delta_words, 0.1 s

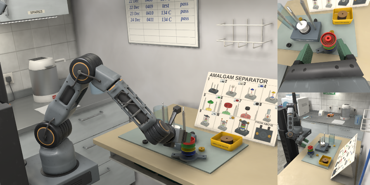R 116 559 1179, 49 47 74, 83 0 -55, 74. Base. Camera 690, -3 29 96, 100 9 0

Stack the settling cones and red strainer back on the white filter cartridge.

R right 9 down 12 near 18 tipaway 3 ccw 2 tipright 2 B500500500
